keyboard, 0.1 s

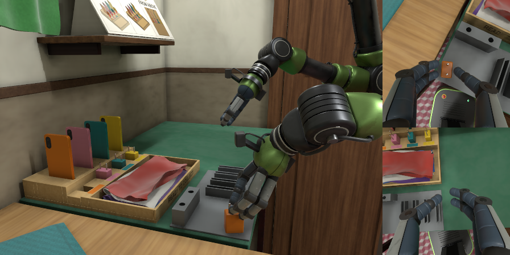R 102 193 843, -52 84 17, 31 0 95, 14, tips 0 -16 145, 12 15 146, -12 15 147. L 88 287 518, -53 85 -2, -4 0 100, 27, tips 0 23 145, 12 -21 146, -12 -21 146. Base. Camera 350, 0 25 97, 100 1 0

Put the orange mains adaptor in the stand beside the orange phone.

L> f3 x1
